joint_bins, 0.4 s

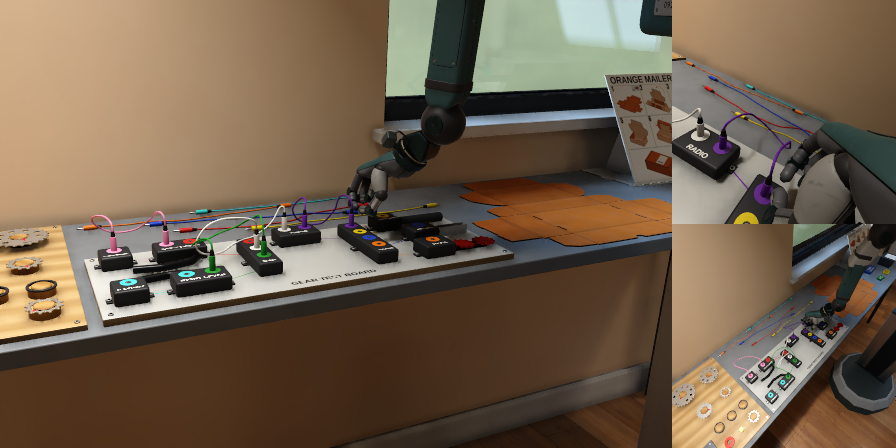R joints 54 82 93 -38 37, 413 -430 55, 40 6 -91, 13 -99 0, 4, tips 18 32 106, 19 57 107, 7 44 66. Torso joints 897. Base. Camera 873 692 426, -33 -89 -31, -94 34 2

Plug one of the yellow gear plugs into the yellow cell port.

129 124 133 127 127 18 128 126 129 127 131 129 128 128 133 128 128 128 128
